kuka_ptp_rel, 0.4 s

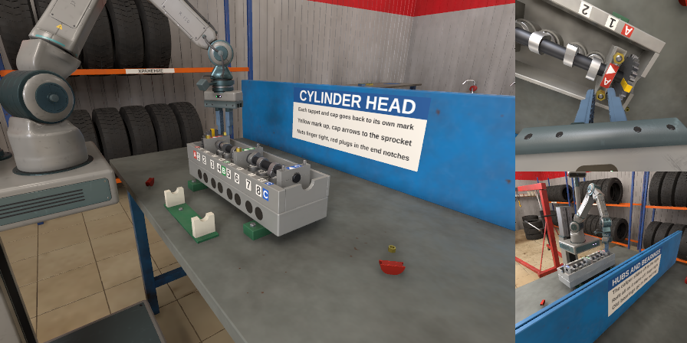R joints -27 30 -40 114 27 45 122, 511 -44 965, 1 0 -100, -47 88 0, 19. Torso joints 543. Base. Camera 79 -841 1156, 54 77 -34, 82 -57 -1

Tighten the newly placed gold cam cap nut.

PTP_REL {A1 9.23, A2 -3.27, A3 11.68, A4 -0.68, A5 -8.80, A6 -0.78, A7 -41.18}
